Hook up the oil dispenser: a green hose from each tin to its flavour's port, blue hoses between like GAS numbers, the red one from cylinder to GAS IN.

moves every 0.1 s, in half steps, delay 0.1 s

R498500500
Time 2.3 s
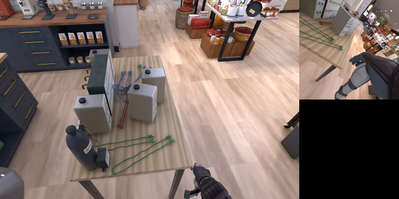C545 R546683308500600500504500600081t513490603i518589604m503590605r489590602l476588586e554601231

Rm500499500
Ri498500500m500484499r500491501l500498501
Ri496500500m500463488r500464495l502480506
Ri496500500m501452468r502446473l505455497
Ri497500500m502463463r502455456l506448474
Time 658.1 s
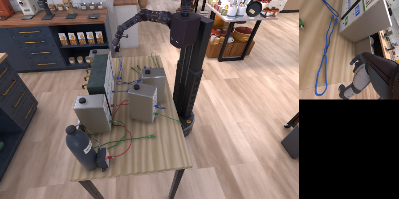C545 R414708639488595530447519417042t513502598i513576600m505537563r492534556l482533550e489633658

hold
R506498491t500506495i500491491
R508500480500496502500t500512492i500488491
R516500464498494502500t500512493
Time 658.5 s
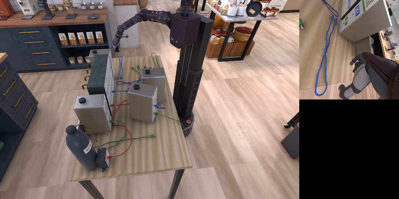C545 R415707638488595530447519417040t513503598i513574599m505537563r492534556l482533550e489633658

R522498453499492504500t500509496i501491498
R527498438499490504500t501509499i500495500
R532500425497488505500t501503499i501495500
R538502409495486507500i501496500
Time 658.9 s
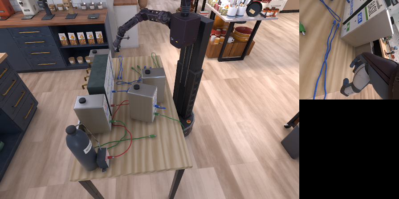C545 R418707630484594529451518414020t513516591i514561591m505537563r492534556l482533550e490632659

R544502398495482507500t500499500
R546502391495480507500t500501500
R545502385496480509500t501504500i500499500
R539506387496480509500t500501500
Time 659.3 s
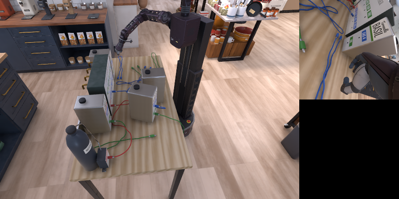C545 R426708610476594524461513409017t514518591i515557591m505537563r492534556l482533550e489633658

R533512386496478509500t500503499i500496499m500500498r500500499l500500499
R525520387496478509500t499500500i500499500m501500500r499500500l500500499
R517526387496476509500t500503499i500497499m500500499r500500499
R507530389496474509500t500501501i499501501m500500501r500500501l500500501
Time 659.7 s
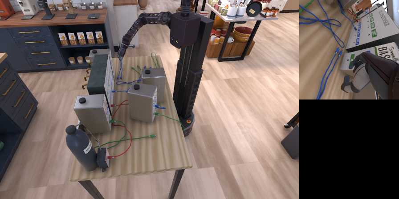C545 R432710587467593517474508404013t514521590i515555591m505537562r492534555l482533550e485641653

R499536390496474509500l500500501e468554431
R492542394496474509500i500502501
R487542399494474509500i500501500
R487540409496478509500
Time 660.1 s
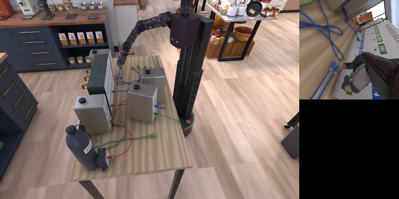C545 R431718564460591507492504400012t514522591i514556592m505537562r492534556l482533550e479653639

R487534421495480507500
R490528437497484507500
R492522449497488505500
R495516462497490505500
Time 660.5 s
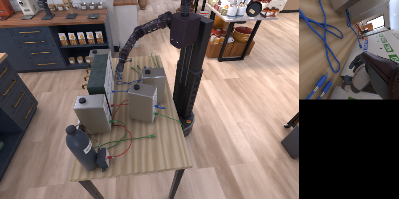C545 R428725548455589499506501400012t514522591i514557592m505537562r492534556l482533550e475659624

R497510476
R500504488
R501500496500498500500
hold
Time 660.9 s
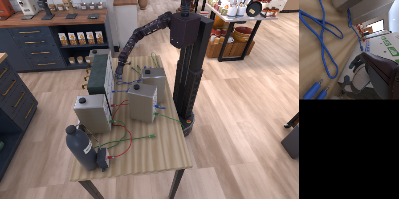C545 R427728542453588495511500401012t514522591i514557592m505537562r492534556l482533550e474661619

hold
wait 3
R504500501
hold
hold
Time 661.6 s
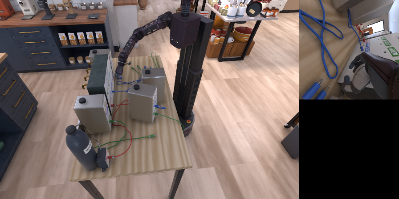C545 R427728542454588495511500401012t514522591i514557592m505537562r492534556l482533550e474661619

hold
R501508494500502500500
R499520486500506500500
R500534478500508500500
R499542476500510502500
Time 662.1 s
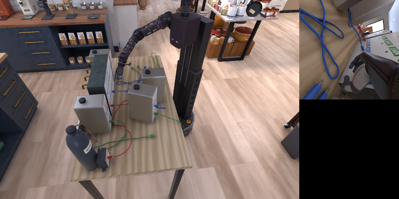C545 R427730541454588495510500400012t514522591i514557592m505537562r492534556l482533550e475662617

R498544480500508502500
R499540486500506502500
R501534494
R502530498
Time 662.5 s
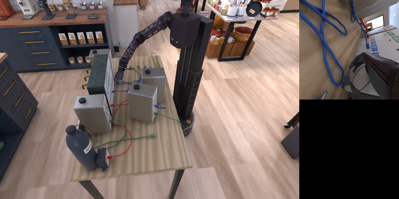C545 R426738537453588498504500400012t514522591i514557592m505537562r492534556l482533550e477668610

R502522500
R502514500
R502506500500500500500
Rt501500500
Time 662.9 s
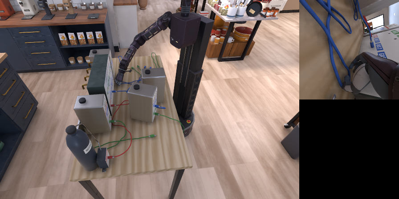C545 R426743537453588498504500400012t514522591i514557591m505537562r492534556l482533550e477669607

hold
hold
Rt501505500i500496501
hold
hold
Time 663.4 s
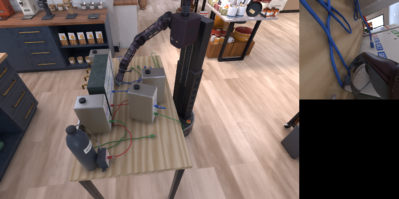C545 R426743537453588498504500400011t514523590i514556591m505537562r492534556l482533550e477669606

Ri501495500
hold
Rt501498500i501495500
Ri500495500
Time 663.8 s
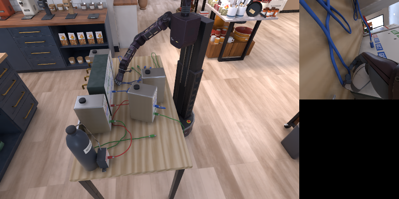C545 R426743537453588498504500400006t514526591i515552591m505537562r492534556l482533550e477669606

R504506501
Ri500495500
hold
Ri501495500
hold
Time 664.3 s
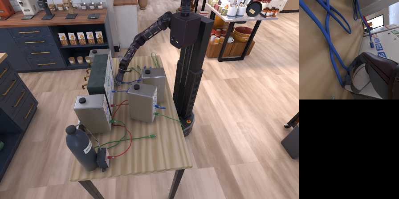C545 R426743536453588498504500400007t514523591i515548591m505537562r492534556l482533550e477669606

Ri500496500
Ri500496500
Ri500500501
Rt501503499i501498499m500500499r500500499l500500499
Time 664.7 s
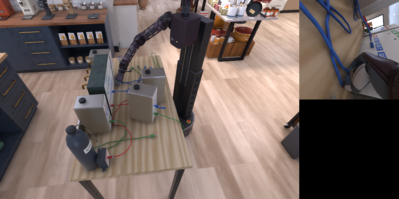C545 R426743536453588498504500400005t514523591i516546591m505537562r492534556l482533550e477669606

Rt501506498i501496498m500500497r500500497l500500498
Rl501500498
R504502501m500500497l501500498
R504492501t501504499i500496499m500500497r500500498l501501498
R502484502r500500498
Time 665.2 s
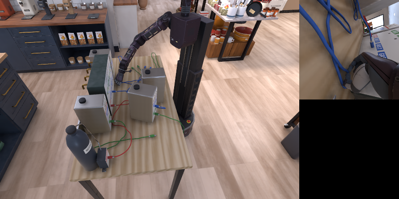C545 R426743537453588498504500400000t514528589i516543590m505537559r492534553l482533548e477669606

R502478500m500500497r500500498l500500498
R502476500t500502500i500498500r500500498l500500498
R504470499
R504474499r500501499
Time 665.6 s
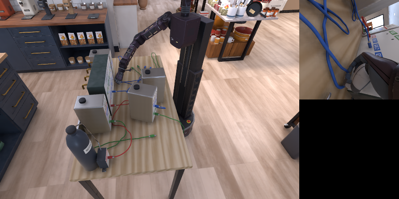C545 R426739537453588498504500400000t514528590i516543590m505537556r492534551l482533546e477668609

R502484500t500504499i500497499m500500501
hold
Rl500500501
hold
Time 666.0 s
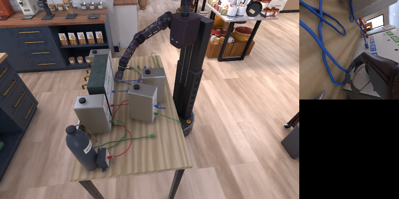C545 R426736537453588498504500400000t514528591i516542591m505537556r492535550l482534545e476667611

hold
R504492499
R506484499498498498500
R508474500
R510464500498496498500m500500501
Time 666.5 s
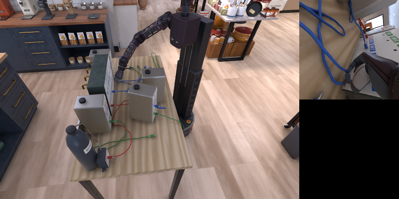C545 R426735537453588498504499400000t514528591i516543591m505537556r492535550l482534546e476666611

R513454502495494497500
R515446501493494495500
R515438501493492495500
R516434501491492494500
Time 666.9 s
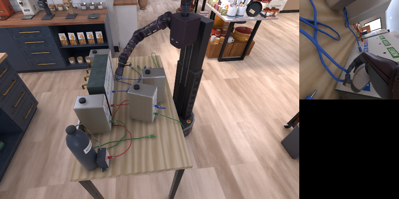C545 R428726537455589493508496400000t514528591i516543591m505537557r492535550l482534546e475663617

R517428503489490494500
R517426503488490492500t501504498i501496498
R519420503486488492500t501505498m500500499l500500499
R521416502486488492500r499500499
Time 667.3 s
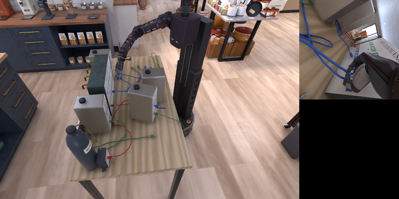C545 R431712538460590484514489402000t514528591i516543592m505537557r492535550l482534546e473656623

R521416504489490494500t501506498i501495497m500500498l500501498
R523414502491492494500t501507497i501494496m500500498r500501498
R524418499493494495500m500500498e497462525
R526418499495498495500m500501498r500501498l500501499
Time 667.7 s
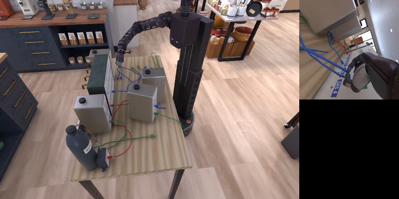C545 R435695538465590474520480404000t514528591i517543592m505537555r491535549l482534544e473649630

R526418499497500494500t501506498i500495497
R528418499499502494500t501505498
R528418499
R528418499499502496500t500504498i499496498m500500501r500500501l501499501
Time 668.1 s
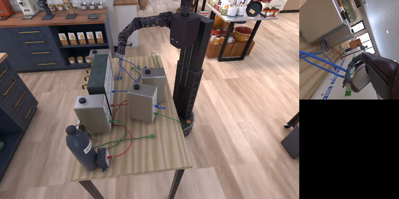C545 R440679538468590471519477405000t514528591i517543592m505538554r491536547l481535543e472642634

R530418498499502494500t501505498m500500502
R532418498499502494500i500495497
R534422498499502496500t501506497
R538422497499502496500i501494496m500500499
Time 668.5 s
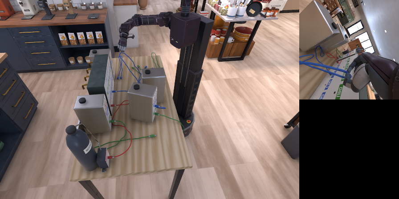C545 R446662538471591471517476405000t514529591i516542592m505537555r492536548l482534544e471636635

R542422496499502494500t501507497r500500499l500501499
R542424496499502494500m500500498
R542426496499500494500
R540428496497498494500l500500499e495466495
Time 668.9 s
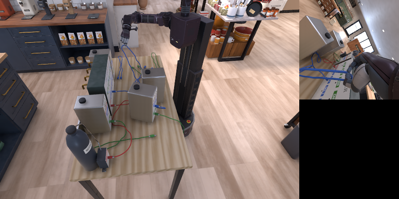C545 R454647538473592471515474404000t514529591i516542592m505537554r492536548l482535544e470631635

R536430497495492493500
R530434498490484492500r500501499
R524440497484474489500
R518446499479468488500
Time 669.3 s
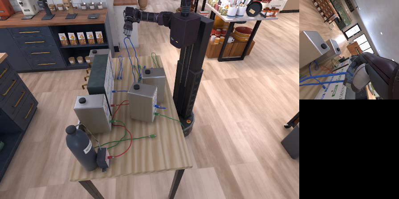C545 R461633537479592467518470406000t514529591i516542592m505537553r492536547l482535543e469625633

R514454499479470488500
R512460500482472489500
R512470498486478490500
R508480498489486494500
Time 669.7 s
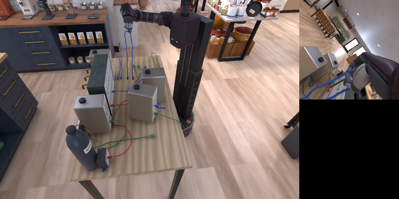C545 R464623537495587451534456417000t514529591i516542592m505537553r492537547l482535543e469627633

hold
hold
hold
R504498497
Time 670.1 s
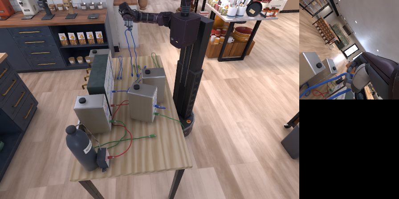C545 R465620537501585447538450422000t514529591i516542592m505537553r492537547l482535543e469628632

hold
hold
hold
hold
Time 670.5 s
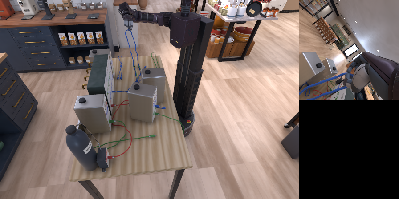C545 R465620537501585447538451422000t514529591i516542592m505537553r492537547l482535543e468628632

hold
hold
hold
hold
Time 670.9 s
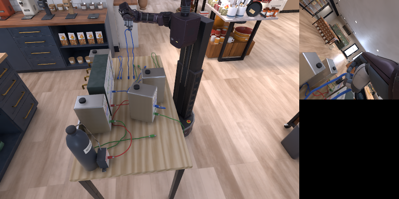C545 R465620537501585447538451422000t514529591i516542592m505537553r492537547l482535543e468628632

hold
hold
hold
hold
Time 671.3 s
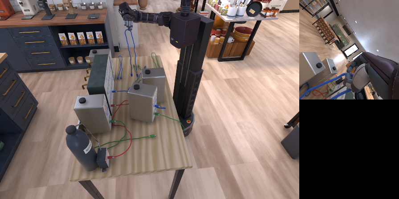C545 R465620537501585447538451422000t514529591i516542592m505537553r492537547l482535543e468628632

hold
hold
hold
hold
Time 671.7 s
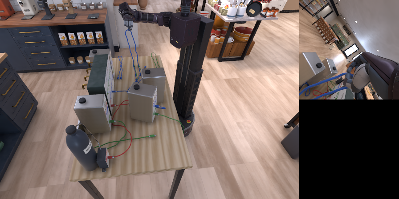C545 R465620537501585447538451422000t514529591i516542592m505537553r492537547l482535543e468628632

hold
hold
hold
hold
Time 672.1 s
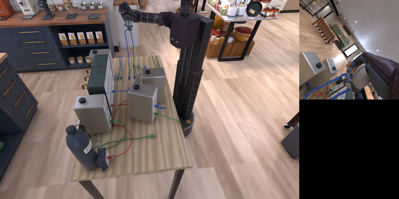C545 R465620537501585447538451422000t514529591i516542592m505537553r492537547l482535543e468628632

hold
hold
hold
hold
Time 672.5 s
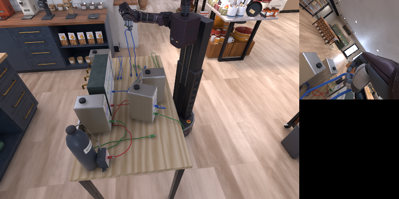C545 R465620537501585447538451422000t514529591i516542592m505537553r492537547l482535543e468628632

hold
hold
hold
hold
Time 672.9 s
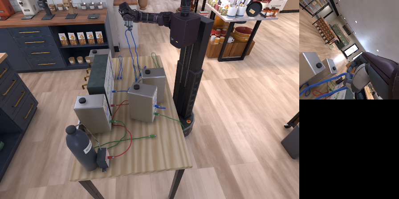C545 R465620537501585447538451422000t514529591i516542592m505537553r492537547l482535543e468628632

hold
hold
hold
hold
